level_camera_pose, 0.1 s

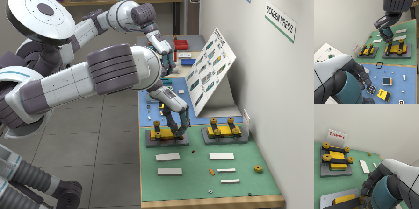R 56 771 1323, 5 100 -3, 77 -6 -63, 2, tips 19 47 150, 33 68 153, 9 72 155. L 0 676 1658, -1 100 0, -73 -1 68, 30, tips 22 -33 153, 34 -83 155, 9 -83 154. Camera 838, -1 45 89, 100 2 0
R514693581505600497577494437002t500500500i500500500m500500500 L500669664499600500427499568030t500500500i500500500m500500500

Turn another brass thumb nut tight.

R514693581505600497577494437000t505518493i498491496m500487494 Li500499500
